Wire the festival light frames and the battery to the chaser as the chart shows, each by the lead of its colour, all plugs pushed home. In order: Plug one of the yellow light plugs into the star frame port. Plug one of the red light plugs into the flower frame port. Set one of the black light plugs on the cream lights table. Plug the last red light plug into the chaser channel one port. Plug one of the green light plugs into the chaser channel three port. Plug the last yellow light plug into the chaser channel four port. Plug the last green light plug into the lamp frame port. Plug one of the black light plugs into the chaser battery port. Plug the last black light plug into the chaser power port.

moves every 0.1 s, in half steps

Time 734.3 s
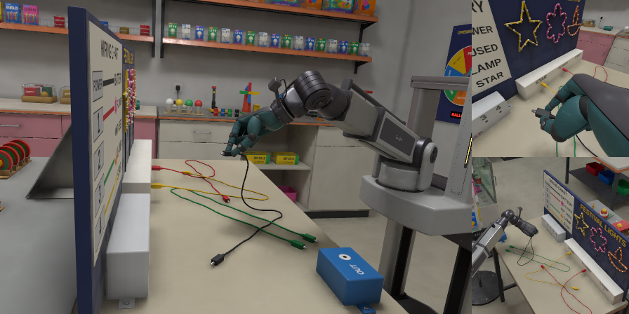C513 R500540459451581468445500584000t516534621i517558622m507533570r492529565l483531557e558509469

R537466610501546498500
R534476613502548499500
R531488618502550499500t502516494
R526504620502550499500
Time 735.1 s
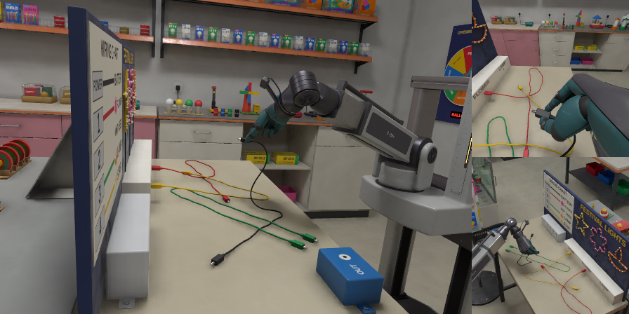C513 R511542508442581506511501599000t516533622i517557621m507533570r492529564l483531557e560510489

R508556610501548498500
R505562607501544498500
R504568603501540498500
R503578597501536498500
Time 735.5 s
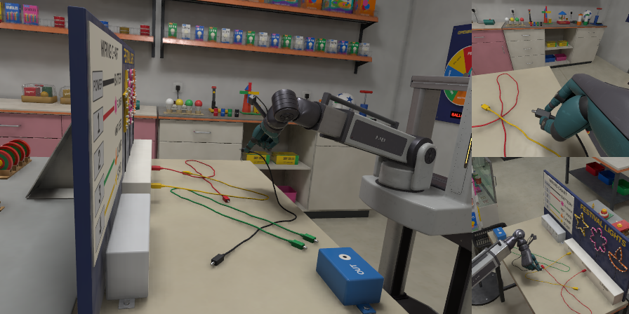C513 R513554528446582521537500593000t516533622i517557621m507533570r492529564l483531557e553520502

R501586591500532500500
R501588579500526500500
R500584566499522498500
R500576550499516498500
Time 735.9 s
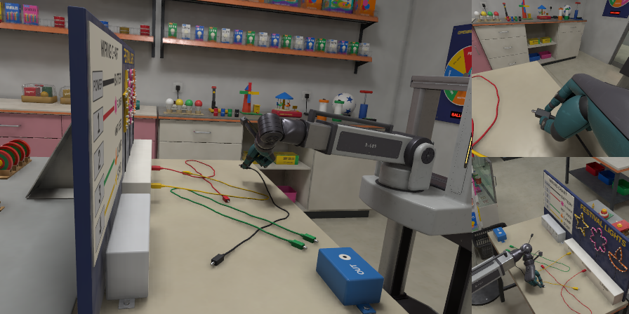C513 R514574547452582532556500583000t516533622i517557621m507533570r492529564l483531557e548535514

R500568535499512498500t503516494i501489496
R499552519
R498536507500502500500
R499520502
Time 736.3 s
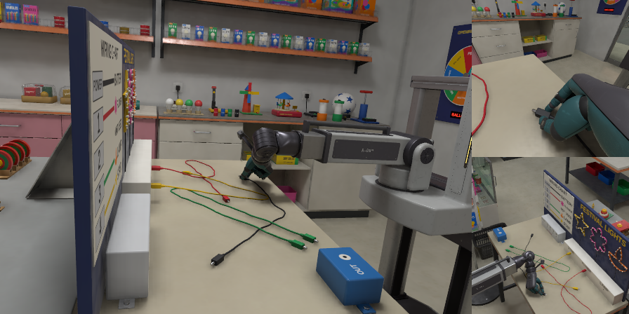C513 R514583550454582534559500580000t517533622i516557621m507533570r492529564l483531557e546545517

Rt502513495i501494498
Rt500508497i500497499
Rm500500502r500501499l500500502
Rt500507498i501494499r500501500
Rm500500503l501500503
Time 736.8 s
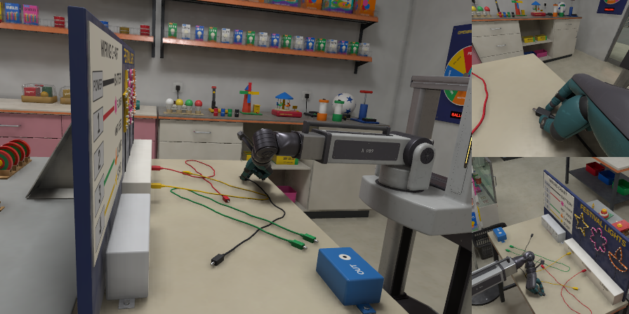C513 R514584550453582534559500580000t518535621i516560622m507533571r492529565l483531558e546545517

Rt500503499i501497499m500500501l501500501
Rt500500499i500501500m500500498r500499499l500500499
Rt500500499m500500498
Rt500500499
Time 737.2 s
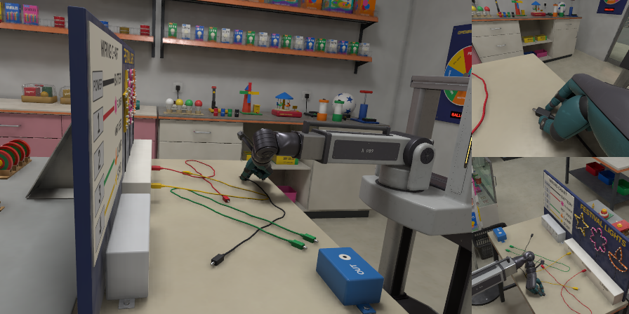C513 R514584550454582534559500580000t518533621i516560622m507533571r492529565l482531557e546545517

Rt500499500i500501500
Ri500502500
Rt500495500i499506500m500500501r500500501l501500501
Rt499494501i499507501m500501503r500500504l500501504
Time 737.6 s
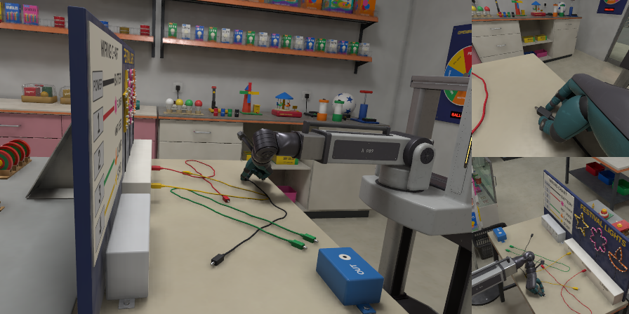C513 R514584550454582534559500580001t518531621i516563622m507533571r492528565l482531557e546545517

Rt498495501m500500508r499502509l500501506
Ri499504501m500502508l500501510
Ri499503500m500501505r499502508l500501509
Rt498498500m500501503r500501503l500500506
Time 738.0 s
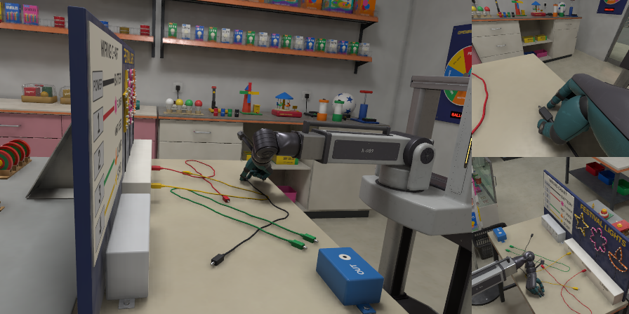C513 R514584550453582534559500580009t517527622i515568623m507534579r491530575l482531566e546545517

Ri500502500m499501503r500501503l500501504
Rt497498500
Ri500502500m500501503l500501502
R498490501t497497501i500502500m500501503
R498468501i500502500m500501503
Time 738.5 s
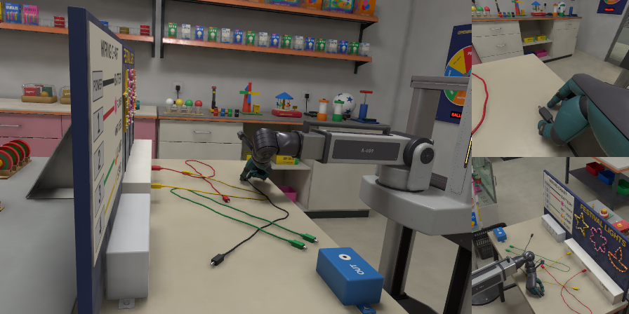C513 R514583550453582534559500580012t515526622i515570623m506535583r491531578l482532570e546545517

R497444497499494498500t499499500i500501500m500501503
R494426493497484497500t501501500i500499500
R485436485494466493500m500500502
R474466476489442491500m500500501
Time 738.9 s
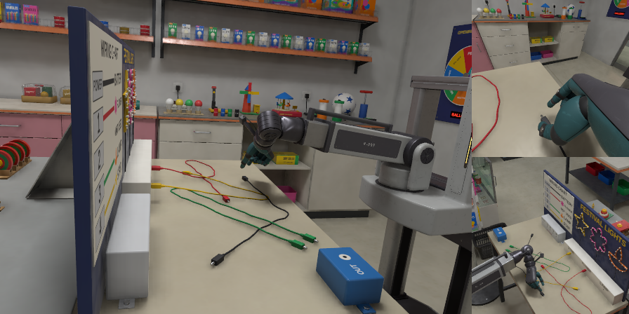C513 R513570548452584526549501587014t514525622i515570623m506536586r491531578l482532570e548533518

R468490468487426489500
R467500464488422489500
R468500459489420491500
R468500459490420493500
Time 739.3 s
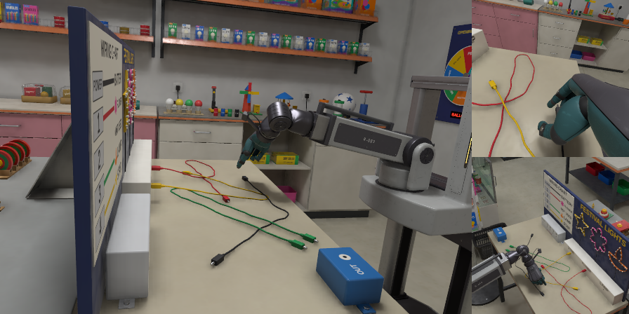C513 R506569539455589492497508600013t515525622i515570623m506536587r491531578l482532570e555529523

R470500459491420496500
R471500456491420498500
R473500456492420500500
R473498456490420503500
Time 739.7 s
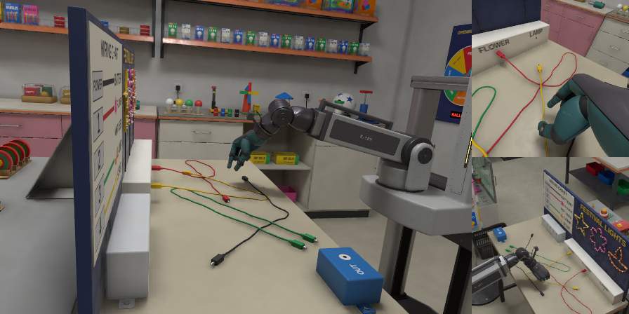C513 R501569529471589464443514581013t515525622i515570623m506536587r491531578l482532570e557527531

R475500455491420505500
R477502455492422509500
R479504454491422511500
R479506454491422511500
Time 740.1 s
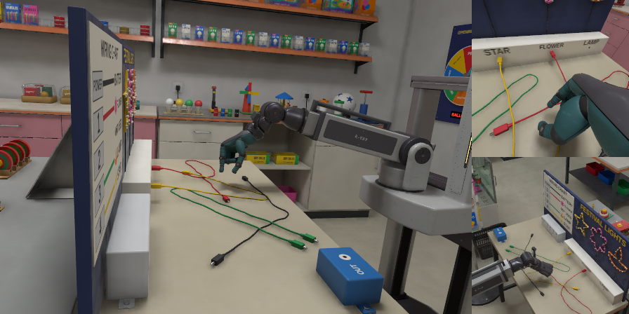C513 R497569519490586450411514544013t515525622i515570623m506536587r491531578l482532570e551529540

R479508456491424513500
R482514457491430513500
R486518465491438513500
R489522470491448511500
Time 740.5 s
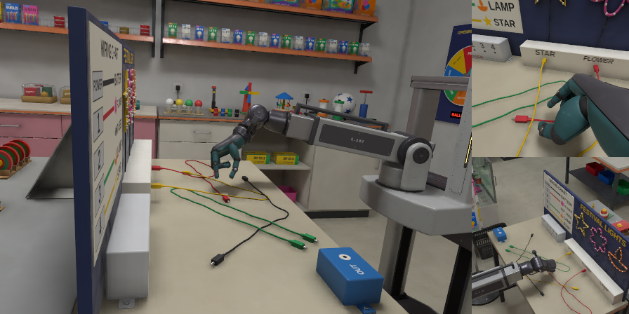C513 R494572509512583446401506487013t515525622i515570623m506536587r491531578l482532570e540533545

R493522477492460509500
R494518485495470505500
R495512491497482503500
hold
